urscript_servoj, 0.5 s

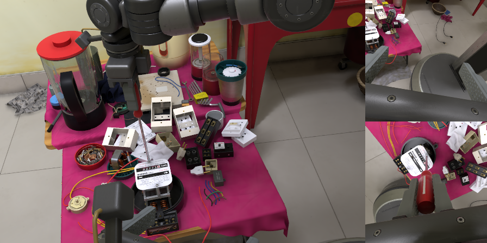R joints 11 2 13 77 26 -88 153, 459 -380 290, 0 0 -100, -21 -98 0, 20. L joints 59 28 -103 84 -37 32 -154, 369 46 428, -45 -74 -49, -87 50 5, 110. Torso joints 772. Camera 371 296 808, -1 -75 -66, -99 8 -9
servoj([0.1983, 0.0323, 0.2314, 1.3423, 0.4471, -1.5431, 2.6748]) # right
rq_move(208) # right
servoj([1.0306, 0.4908, -1.7944, 1.4741, -0.6473, 0.5672, -2.6799]) # left
rq_move(0) # left
set_torso([0.772])

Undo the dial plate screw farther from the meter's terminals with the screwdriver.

servoj([0.1992, 0.0329, 0.2325, 1.3424, 0.4491, -1.5423, 2.6718]) # right
rq_move(255) # right
